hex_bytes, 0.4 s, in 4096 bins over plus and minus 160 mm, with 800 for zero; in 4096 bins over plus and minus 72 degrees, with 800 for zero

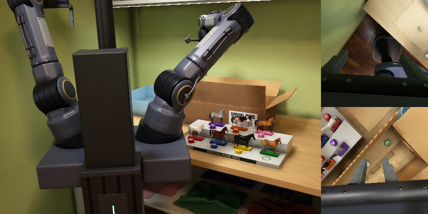R 184 302 1476, -10 99 -3, -28 0 96, 33. L -447 61 1437, 0 100 0, 100 0 4, 110. Base. Camera 565, -1 30 95, 100 4 0

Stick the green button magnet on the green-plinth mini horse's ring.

829A2DBCB83A7F45FEB41805800801800800800000800800800
